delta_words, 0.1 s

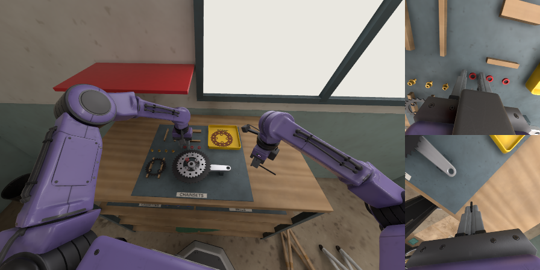R 218 475 301, 0 100 0, 64 0 77, 4. L -100 580 478, 0 100 0, 100 0 -5, 28. Base. Head 13 46. Camera 599, 0 72 70, 100 0 0

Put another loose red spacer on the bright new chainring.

R close 4 L right 0 close 28 B500500500 E500500
